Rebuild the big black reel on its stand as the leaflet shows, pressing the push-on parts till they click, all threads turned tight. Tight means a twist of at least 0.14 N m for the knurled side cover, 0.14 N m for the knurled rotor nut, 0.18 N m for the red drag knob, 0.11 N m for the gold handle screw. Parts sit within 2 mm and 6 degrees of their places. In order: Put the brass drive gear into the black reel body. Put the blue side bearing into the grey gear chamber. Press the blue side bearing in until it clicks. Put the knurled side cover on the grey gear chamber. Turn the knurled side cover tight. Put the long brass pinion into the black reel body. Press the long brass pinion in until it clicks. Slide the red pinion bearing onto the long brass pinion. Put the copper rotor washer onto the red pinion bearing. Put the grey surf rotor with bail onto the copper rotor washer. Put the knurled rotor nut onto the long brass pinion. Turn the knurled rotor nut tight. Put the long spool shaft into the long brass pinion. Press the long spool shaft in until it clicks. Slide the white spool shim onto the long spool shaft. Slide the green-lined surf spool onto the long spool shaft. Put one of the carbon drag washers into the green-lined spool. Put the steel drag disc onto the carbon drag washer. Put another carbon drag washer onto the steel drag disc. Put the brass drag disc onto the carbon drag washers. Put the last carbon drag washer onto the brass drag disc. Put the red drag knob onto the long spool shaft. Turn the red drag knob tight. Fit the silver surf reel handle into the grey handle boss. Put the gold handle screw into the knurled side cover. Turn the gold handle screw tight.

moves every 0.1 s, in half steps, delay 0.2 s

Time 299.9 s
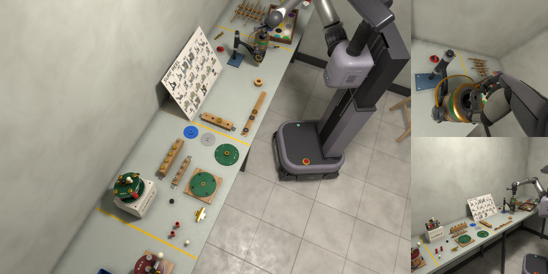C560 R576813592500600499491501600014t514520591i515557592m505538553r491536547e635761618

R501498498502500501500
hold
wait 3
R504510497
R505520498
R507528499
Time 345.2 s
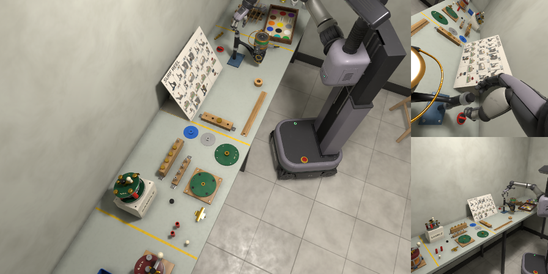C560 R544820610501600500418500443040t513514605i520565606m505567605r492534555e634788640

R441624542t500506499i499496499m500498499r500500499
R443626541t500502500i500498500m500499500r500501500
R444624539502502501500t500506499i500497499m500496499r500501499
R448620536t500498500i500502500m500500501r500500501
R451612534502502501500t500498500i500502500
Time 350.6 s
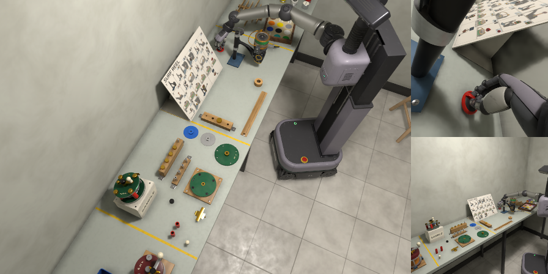C560 R523871625500600500416500446002t513531604i520546605m505545605r492534552e611807626

Rr500500498
R503494499
R503480499
R504460497r500501498e510486512
R508430493500504500500e522470522
R515402488500506500500e534454531
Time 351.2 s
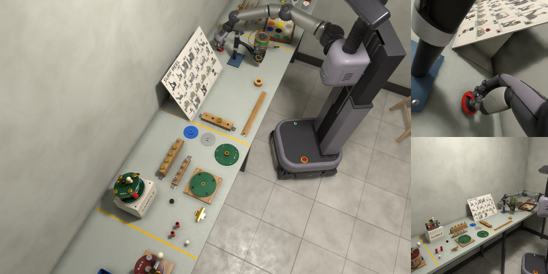C560 R523871625500600500416500446002t513531604i520546605m504545605r492534549e611807626

R524378483500510500500e544438536
R531366480500510500500r500501499e553432533
R533360479500512500500
R533360479500512500500
R533360479500512500500t501518493i498490496r500501500
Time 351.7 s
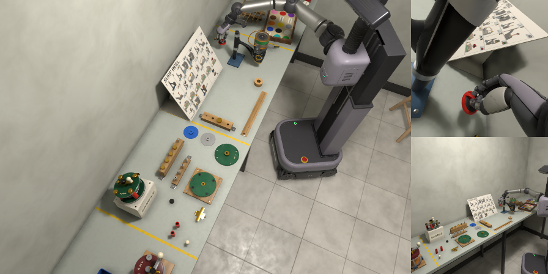C560 R526852623500600500414500449002t513531604i520546605m504545605r492535548e618797632

R534360477500514500500
R541362472500516500500
R551368465500520500500
R570384455500528500500e554470521
R586404445500534500500
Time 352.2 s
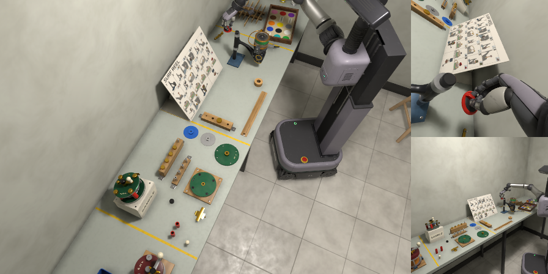C560 R532824619500600500410500457002t513531604i520546605m504545605r491536547e626786635

R601430434500540500500
R611452426500544500500
R617474420498548499500e549524527
R619488419498550499500e534530522
R616496422498548499500e520532517
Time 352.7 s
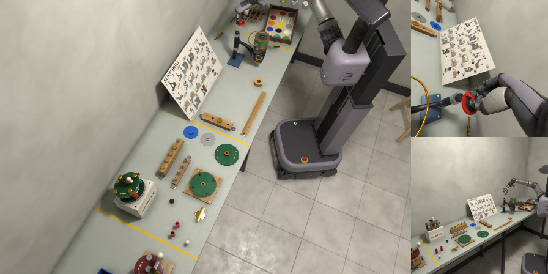C560 R549806608499600500402500479002t513530604i520545605m504545605r491536547e639782640

R608498429500546500500e511518510
R588500442500536500500e504506502
R565500457501528498500
R538500474499516497500
hold
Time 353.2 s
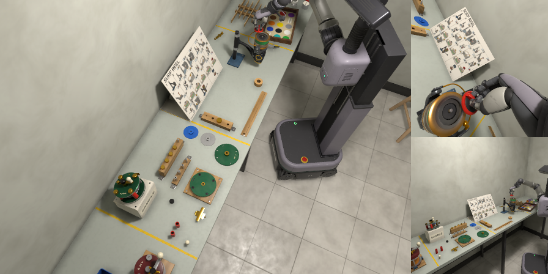C560 R572805594499600500401499511002t513530604i520545605m504545605r491536547e644787644

hold
R502500496
hold
hold
Rt500518492
hold
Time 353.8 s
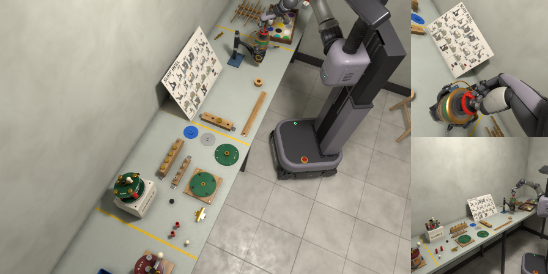C560 R576805591500600500402500518002t513530604i520545605m504545605r491536547e644786643

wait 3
R499500497
hold
hold
R497512496
R497524496
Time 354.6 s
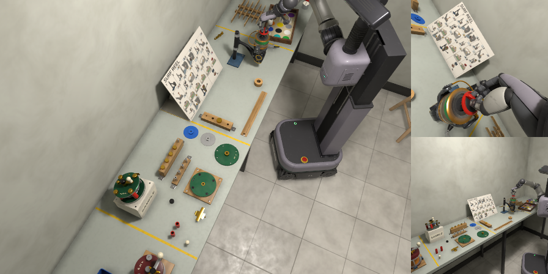C560 R576805591500600500402500518002t512530604i520545605m504545605r491536547e644786643

R497532496
R499530497
R499524497
R499516497
R499512497
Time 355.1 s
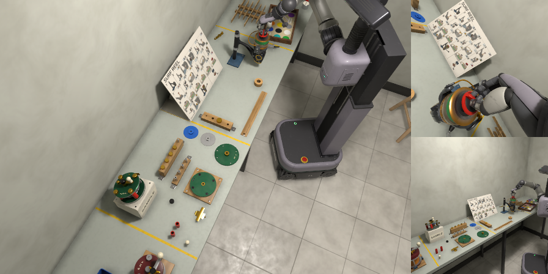C560 R576809591500600500402500518002t512530604i520545605m504545605r491536547e644787644

R501508498
R501508498
hold
hold
R500498500
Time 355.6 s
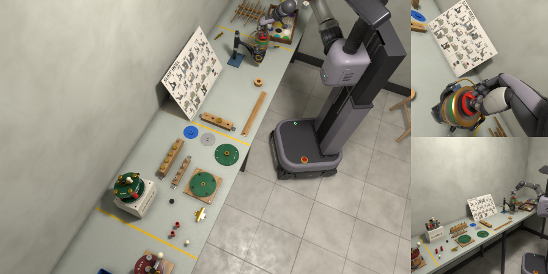C560 R576811590499600500402500518002t512530604i520545605m504545605r491536547e644788644

R500490500
hold
R498492499
R499496497
R499502497
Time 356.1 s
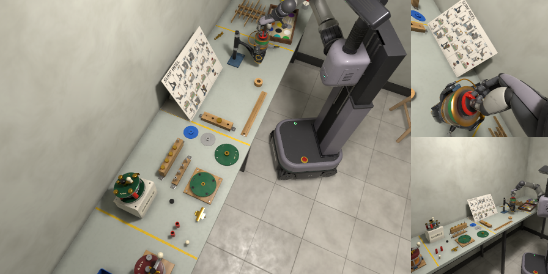C560 R576811591500600500402500518002t512530604i520545605m504545605r491536547e644788644

R499506497
R501508498
R501508498
R501508498
hold
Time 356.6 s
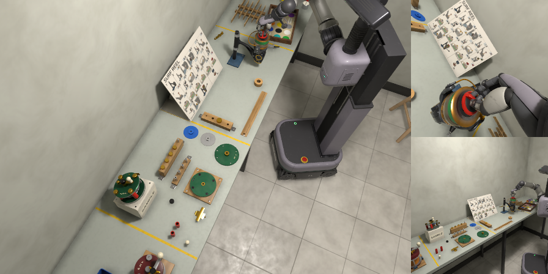C560 R575811591500600500402500518002t512530604i520545605m504545605r491536547e644788644

hold
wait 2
R500502496
R499504497500504500500
R499504497500520500500
R498504499500538500500
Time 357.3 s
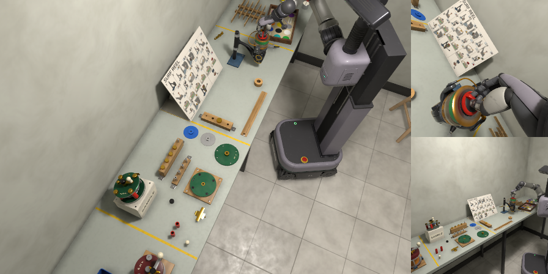C560 R576812591500600500402500518002t512530604i520545605m504545605r491536547e644788644

R498504499500552500500
R498504499500560500500
R497504501500564500500
R497504501501564498500t503519493e466456469
R499504502501564498500
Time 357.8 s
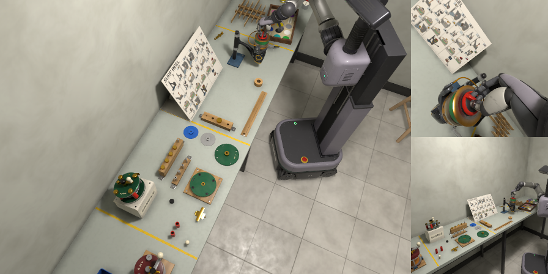C560 R575812591499600500409500541002t511530604i519544604m504545605r491536547e641784642

R499504502501564498500
R500504500500564500500
R500504500500564500500
R500504500500564500500e475458460
R502504501501560498500t503515495i498493497m500492496e481454459
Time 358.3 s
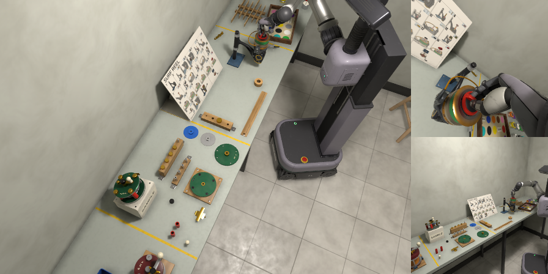C560 R575812591500600500435500576002t511530604i519544604m504545605r491536547e635775635

R500504500503544499500t501505499i499498499m500497499
Rt500499500i500501500m500501500
Rt500498500i501502500m500502500
R503504499500504500500t500497500i501504500m500503500
Rt500496500i500504500m500504500
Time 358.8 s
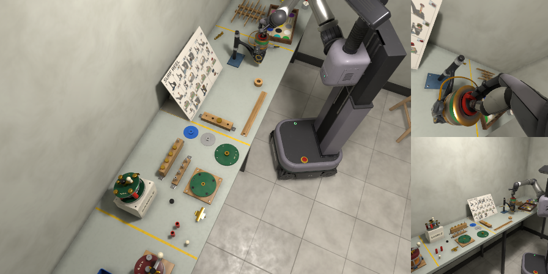C560 R575812592500600500465500594004t511529604i519544604m504546605r491536547e631767628

R501502498t501486500i500514501m500515500r500499504
Rt501476500i500520501m501525499
Rt502474499i501519500m501526498r500499504
Rt501484499i500514500m502519498r500499504
Rt500499500i500505500m501502500r500499504
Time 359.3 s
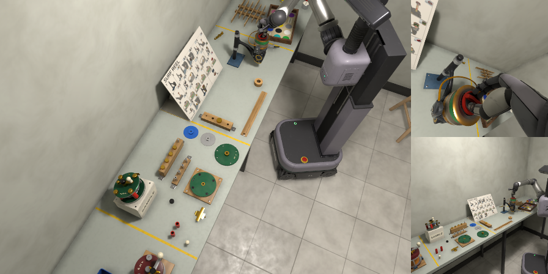C560 R575813592500600500466500594027t512518604i520557605m504560605r492535550e631767628

Rt500506501i500501500m500494502
Ri500499500
hold
Rm500498500r500500501
hold
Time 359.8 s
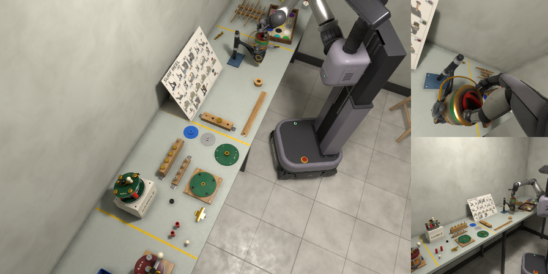C560 R575813592500600500466500594049t513508604i520569605m505571605r492534555e631767628

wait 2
R503498508
R503496517
R491496518
R478496513
R469498513
R470498519
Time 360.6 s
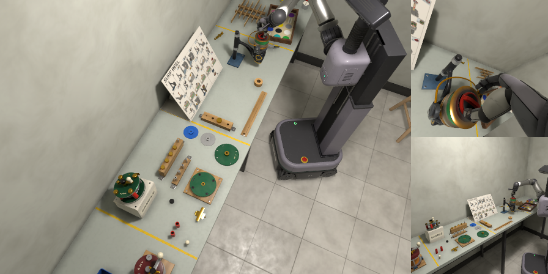C560 R575813594500600500466500594046t513510604i520569605m505569605r492534556e632768629

R481498529
R494498535
R507500535t501504500
R520500531
R530500520t500507500
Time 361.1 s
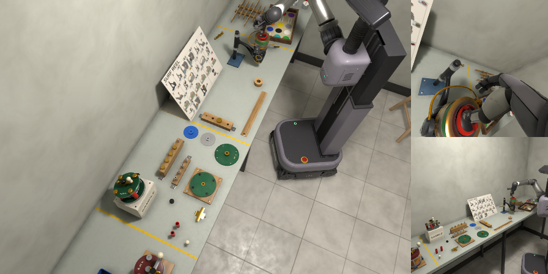C560 R570812598500600500466500594050t512506604i520569605m505569605r492534556e632769630

R538500508t498508500
R539500493
R538500479t494503500
R526500466t493500500
R512500459t494497500e487490487
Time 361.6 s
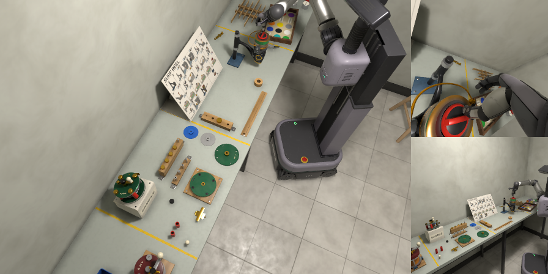C560 R575813602500600500467500594042t517514604i520569605m505569605r492534556e636772634

R496500460t495495500
R482500464t498493500
R470500476t500492500
R463498488t502491500
R462498503t504492500
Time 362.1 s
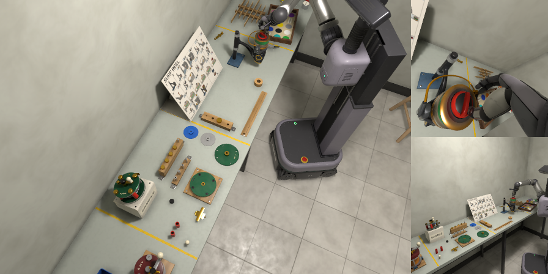C560 R577813596500600500466500594040t508516604i520569605m505569605r492534556e634769631

R467498517t506494501
R478500529t507498501
R491500536t507501501
R507500535t506504500
R518500531t504507500
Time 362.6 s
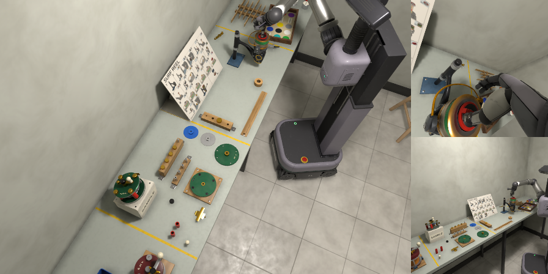C560 R571813597500600500466500594053t509503604i520569605m505569605r492534556e631768629

R530500520t502509500
R538500510t499510500
R541500494t496511500
R539500481t493509500
R529500470t491506501e496496496
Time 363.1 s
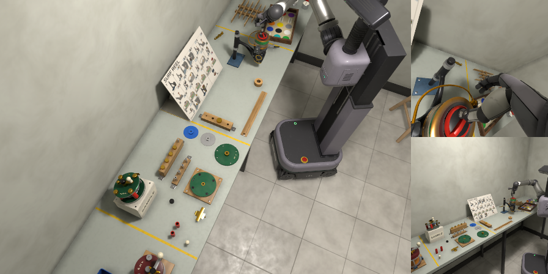C560 R573813602499600500466500594051t521505604i520569605m505569605r492534556e636771633

R517500462t489500501
R501500458t487495501
R484502461t489490500
R472502472t493487500
R464500486t498487500
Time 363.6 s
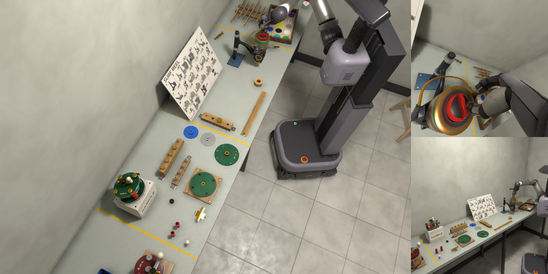C560 R577813598500600500467500594034t513522604i520569605m505569605r492534556e635770632

R465500502t502489500
R468498515t505492501
R477500527t508495501
R490500533t510499501
R505500534t510503501
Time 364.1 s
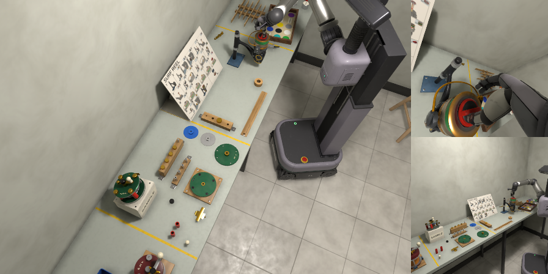C560 R572813596500600500466500594050t503506603i520569605m505569605r492534556e631768629

R518500531t509508501
R529500522t506510501
R537500512t502513500e521520524
R539500498t497515500
R538500483t495514500
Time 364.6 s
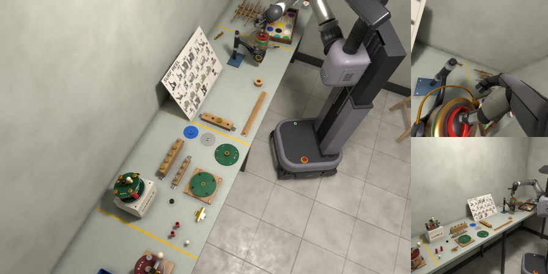C560 R572813601500600500466500594056t518499604i520569605m505569605r492534556e635771632

R530502472t491512500
R520502465t487509500
R506502465t484504500
R492500467t482498501
R481500475t481493501
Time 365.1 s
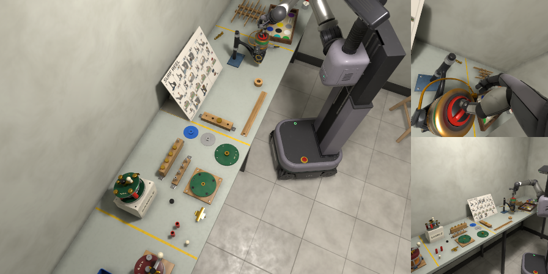C560 R576813599499600500467500595038t529518603i520569605m505569605r492534556e635771633

R474500485t481489501
R473500500t481487500
R476500517t484486499
R484500528t489487499
R496500534t494490499
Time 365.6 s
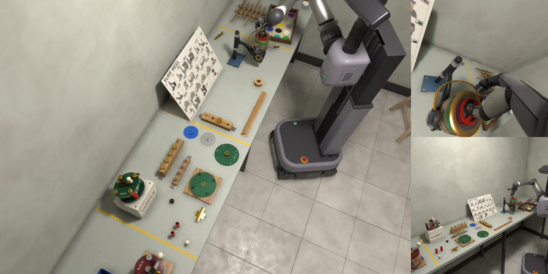C560 R572813595500600500467500594038t510518604i520569605m505569605r492534556e631767628

R511500535t497495499e518524527
R524500532t499500500
R536500523t499504500
R543500513t496507500
R538500506t492510500
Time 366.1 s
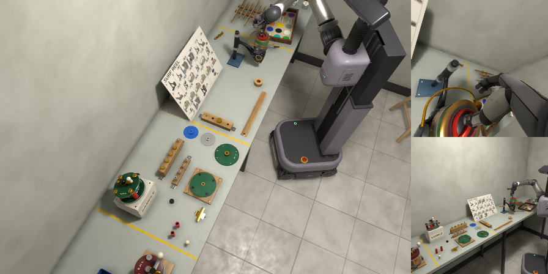C560 R570813601500600500467500594055t510501604i520569605m505569605r492534556e633770631

Rt487511500
Rt484512500
Rt483512499
Rt481512499
Rt480513498
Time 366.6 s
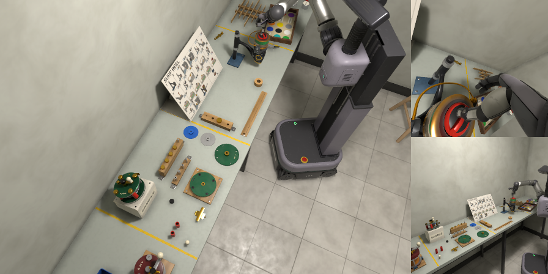C560 R574813601499600500468500595052t524504604i520569605m505569605r492534556e636772634

Rt478513498
R517502506t476514498
R521502504t475514497
R524502501t474515497
R525502499
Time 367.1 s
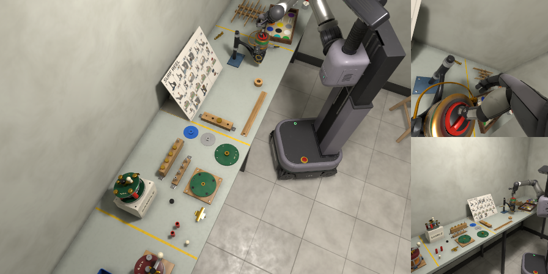C560 R574813601499600500468500595050t524506604i520569605m505569605r492534556e636772634

R526502497t473514496
R527502496t470513496
R528502494t470511496
R526502493t470509496
R525502490t471505497
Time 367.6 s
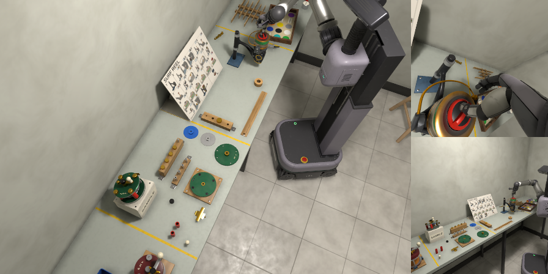C560 R575813600499600499468500595043t525513604i520569605m505569605r492534556e636771634

R523502489t470502497
R520502488t469499497
R518502487t469496497
R516502486t468492497
R510496503500500500500t468489497
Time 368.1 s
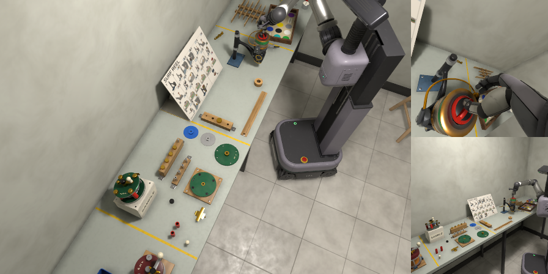C560 R576813597499600499468500595035t524521603i520569605m505569605r492534556e635770632

Rt468485497
Rt469483497
Rt470484496
Rt470484495
Rt470484494
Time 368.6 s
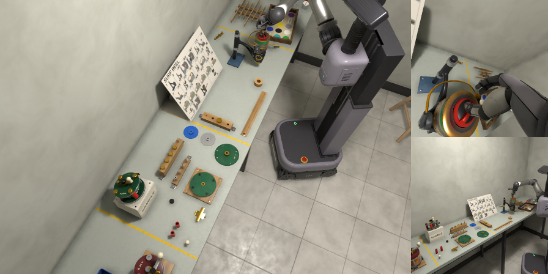C560 R574813598498600499470500595038t518518604i520569605m505569605r492534556e635769631

Rt470485493
Rt470485493
R517498488502492496500
R496500482502488496500t488498496
R476506481t516507504
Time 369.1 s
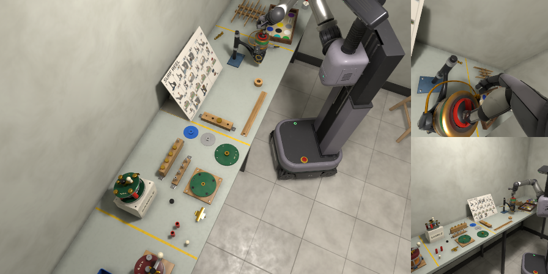C560 R575813597499600499470500595054t502502603i520569605m505569605r492534556e635769631

R472504488502492496500t522510506
R484500501t520509504
R491498509
R495500511t506504500
hold
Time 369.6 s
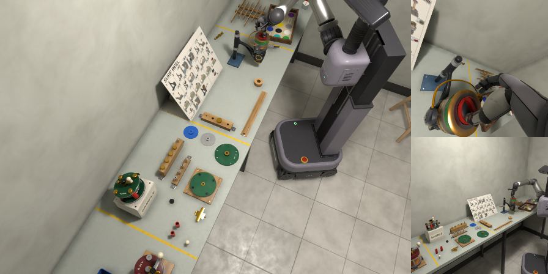C560 R573813596501600500465500594050t507506604i520569605m505569605r492534556e633768629

hold
Rt502503501
hold
Rt502504501
R501500498
Rt502505500
R500500500
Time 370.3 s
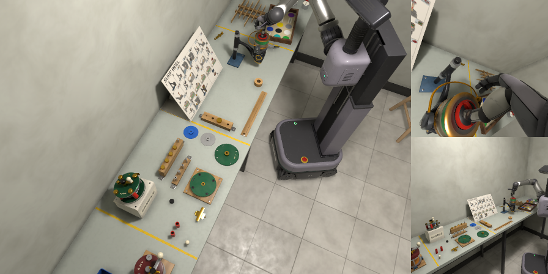C560 R573813597500600500464500593048t512508605i520569605m505569605r492534556e633768630

R498500504t502505500
R497500510
R498500513
R499500515t501507499
R501500516
R504500518t499511499
R506500519
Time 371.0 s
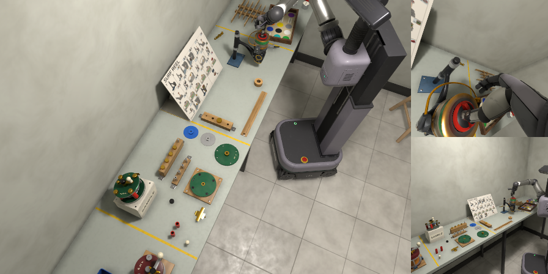C560 R572813598501600500464500593051t515505605i520569605m505569605r492534556e634769631

R509500518t497514499
R512500517t495516499
R514500516t492517499
R518500514t490517499
R521500511t488513499
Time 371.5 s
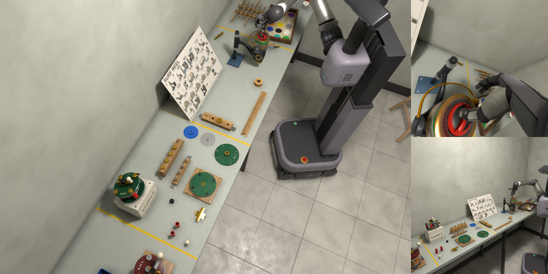C560 R573813601500600500465500594050t520506604i520569605m505569605r492534556e635770632

R522498505t491505499
R518498500t495499500
R515498497t502491501
R514498494t504489501
R514498494t504491501
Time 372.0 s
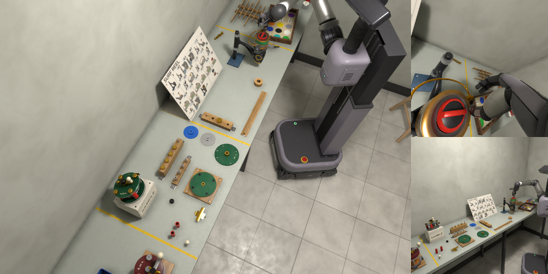C560 R577813603500600500464500593035t508521603i520569605m505569605r492534556e638772635

R513498491e500506504
R514498489
R513500488
R512500486
R508500484
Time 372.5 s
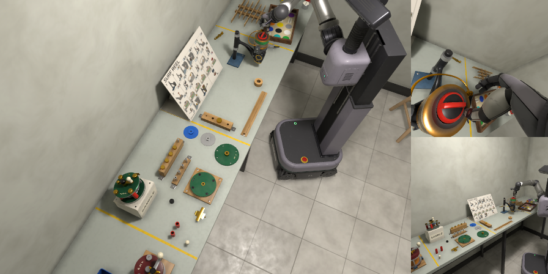C560 R579813602500600500464500593045t512510604i520569605m505569605r492534556e638773636

R506498483
R504498484
R502498483
R500498482
R498498481
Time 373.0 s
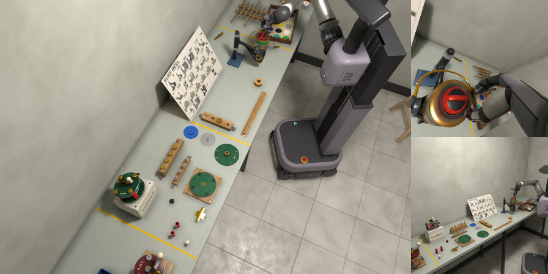C560 R581813599500600500464500593046t512510604i520569605m505569605r492534556e638772635

R496500482
R494500486
R491500487
R491498487
R488498487
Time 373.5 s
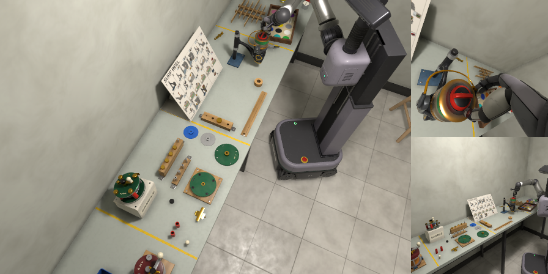C560 R580813596501600500464500593046t512510604i520569605m505569605r492534556e636769632

R488498489
R486498493
R487500495
R486500497
R486500497
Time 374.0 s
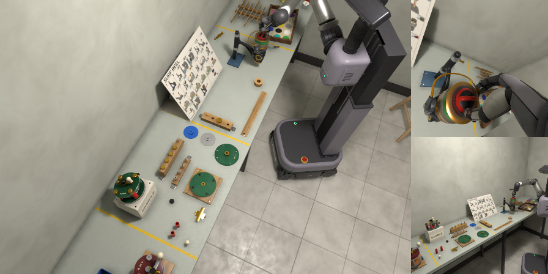C560 R578813594501600500464500593046t512510604i520569605m505569605r492534556e634768630

R487498500
R486498502
R487498504
R487498507
R489500508
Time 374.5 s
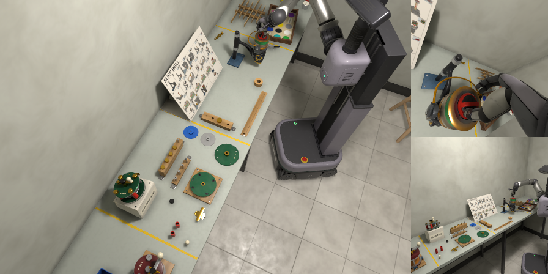C560 R575813595501600500464500593046t512510604i520569605m505569605r492534556e633767629

R490500511
R492500512t502502500
R493500514t503504500
R496500516
R498500517t502507500
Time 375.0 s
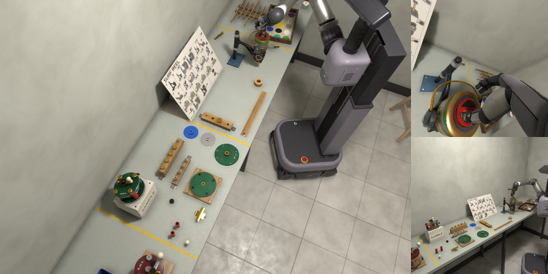C560 R573813596501600500464500593051t511505604i520569605m505569605r492534556e633768629

R501500516t501509500
R503498517t499510500
R505498516t498511500e507516513
R509498518t496512500
R512500517t495512499
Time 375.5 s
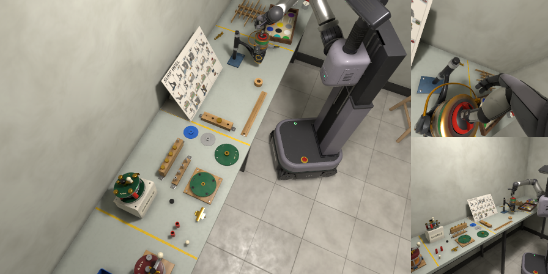C560 R572813599500600500464500593051t517505604i520569605m505569605r492534556e634769631

R515498514t493512499
R516500513t492510499
R519498507t491505499
R519498503t494500500
R518498500t495497500
